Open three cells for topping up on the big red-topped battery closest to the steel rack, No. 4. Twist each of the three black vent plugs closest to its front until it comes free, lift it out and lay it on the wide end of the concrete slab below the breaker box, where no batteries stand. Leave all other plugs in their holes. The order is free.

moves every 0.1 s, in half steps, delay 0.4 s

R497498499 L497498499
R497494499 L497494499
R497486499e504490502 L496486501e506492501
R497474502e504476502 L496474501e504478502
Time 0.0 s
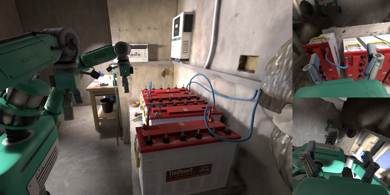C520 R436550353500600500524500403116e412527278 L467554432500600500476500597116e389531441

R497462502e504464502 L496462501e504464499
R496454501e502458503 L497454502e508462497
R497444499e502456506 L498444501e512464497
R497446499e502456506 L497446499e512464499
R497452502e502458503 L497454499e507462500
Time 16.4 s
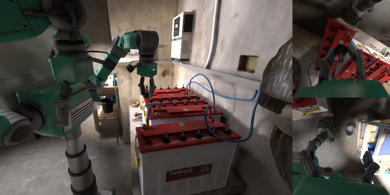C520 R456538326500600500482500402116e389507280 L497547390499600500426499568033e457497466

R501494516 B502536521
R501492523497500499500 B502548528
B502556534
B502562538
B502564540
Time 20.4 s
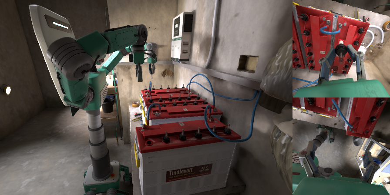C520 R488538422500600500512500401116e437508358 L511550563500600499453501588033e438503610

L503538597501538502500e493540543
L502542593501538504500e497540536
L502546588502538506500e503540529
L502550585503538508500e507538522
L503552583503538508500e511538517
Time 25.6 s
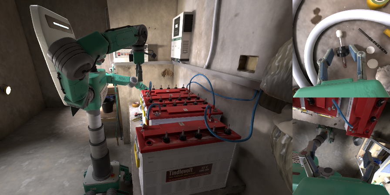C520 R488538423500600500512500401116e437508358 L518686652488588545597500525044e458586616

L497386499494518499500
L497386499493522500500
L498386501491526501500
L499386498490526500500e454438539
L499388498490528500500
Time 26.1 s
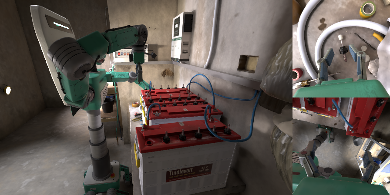C520 R488538423500600500512500401116e437508358 L518668652492589545598500519044e452567627

L498388497488528501500
L499388491488530503500
L502388484488532503500e467462515
L502390474488532503500e467468512
L502392467488532503500e476470507
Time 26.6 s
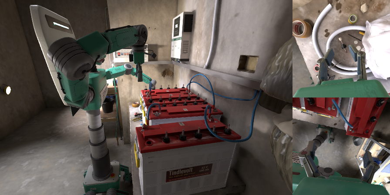C520 R487538423500600500512500401116e437508358 L518639652503592538600499494044e439548637

L502396457489534505500
L502400450489536505500
L503404440489536505500
L504410435488536508500
L504414427490536510500e517476479
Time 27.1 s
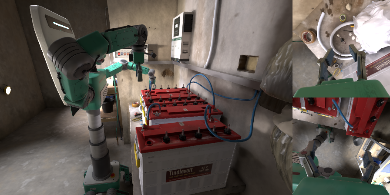C520 R487537423500600500512500401116e437508358 L519613647509596527595500468044e431540641

L505422422491534508500
L504430417491534508500
L505430412491536508500
L504434410493536507500
L505438407493536507500e540478459
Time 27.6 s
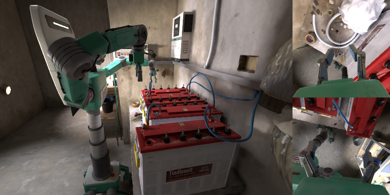C520 R487538423500600500512500401116e437508358 L520587629510599512577500436044e431530637

L505444405494536509500e542482455
L506448402496536508500e545480448
L507452399496536508500e544480444
L505456397497536507500e543480439
L506464395498534504500e542482438
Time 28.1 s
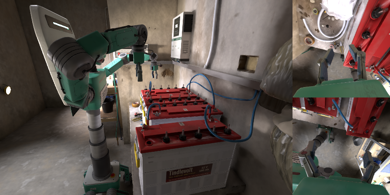C520 R487537423500600500512500401116e437508358 L522570606505600503552500415044e439523627

L506470392500534500500e539486437
L506474392500532500500e538490435
L506480392500532500500e539492433
L508486393500530500500e537494429
L508490393499530498500e537498427
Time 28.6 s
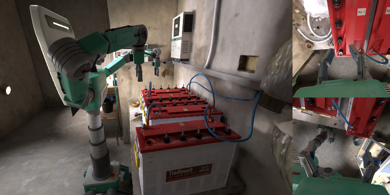C520 R488538422500600500512500401116e437508358 L524559579500600500522500402044e448517612

L506494392499528498500e536504425
L506496392498526501500
L506498395500524500500
L506498395499524498500
L504498410499518498500
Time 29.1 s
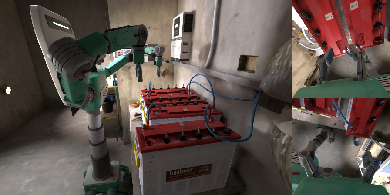C520 R488538422500600500512500401116e437508358 L527556550500600500493500400044e458515594

L501498434499512498500
L499498467499508498500
hold
hold
hold
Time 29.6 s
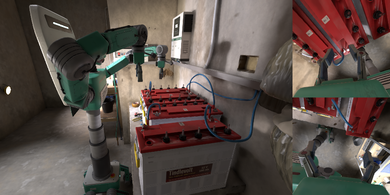C520 R488538422500600500512500401116e437507358 L529556522500600501474501404044e463516573

hold
B500494494
B500483484
B500470472
B500458461
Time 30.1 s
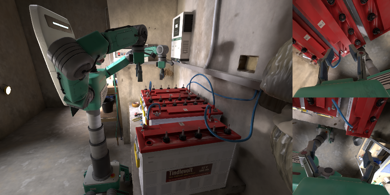C520 R488538422500600500512500401116e437507359 L530556520500600500471500404044e463516572

L498496472503500501500 B500448452
B500440445
B499436439
B498435437
B498435436
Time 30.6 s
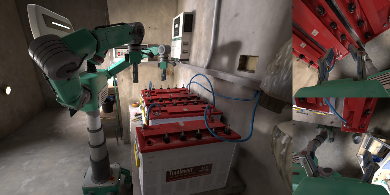C520 R482537403500600499503499400116e423509336 L533556496500600499462499407044e473516544

B499438438
B499442443
B499449450
B499457458
B500467468
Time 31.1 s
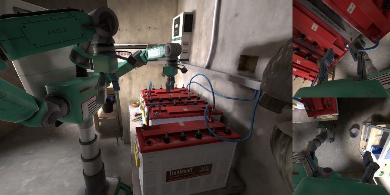C520 R460538346500600500480500402116e388508299 L530556425500600501442500418044e485516491

B500478479
hold
hold
hold
hold
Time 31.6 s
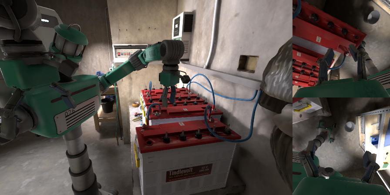C520 R439538314500600500466500406116e366507282 L520556382500600501431501428044e486516462

hold
hold
hold
hold
hold
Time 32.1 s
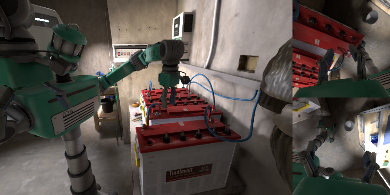C520 R438537316500600499464499407116e364506281 L521556382500600499430499429044e486516459

hold
hold
R500496507 L498524508 B500500500
L497552507
L498580504
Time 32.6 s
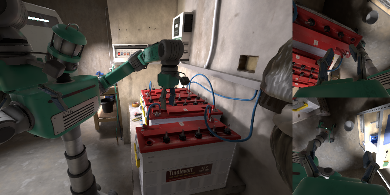C520 R437538312500600500464500407116e363507280 L519556378500600500430500429044e485516456

L499590503
L499584506e523538509
L499566506e519536507
L499542506
L497524507
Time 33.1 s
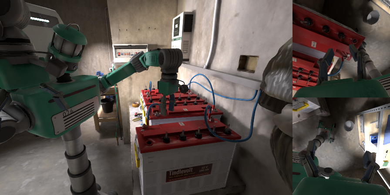C520 R437538313500600500464500407116e363507280 L519569380500600500430500429044e489521460

L498508504
hold
hold
hold
hold
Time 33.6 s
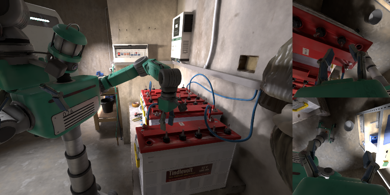C520 R437538313500600500464500407116e363507280 L520583380500600500430500429044e492525461

hold
L497498502
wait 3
L498530501
L497564499
L497570499
L498552501
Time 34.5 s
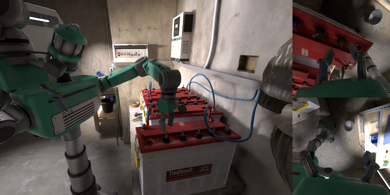C520 R437538312500600500464500407116e363507280 L520583380500600500430500429044e492526461

L498532504
L496518505497502499500
hold
hold
L499498503
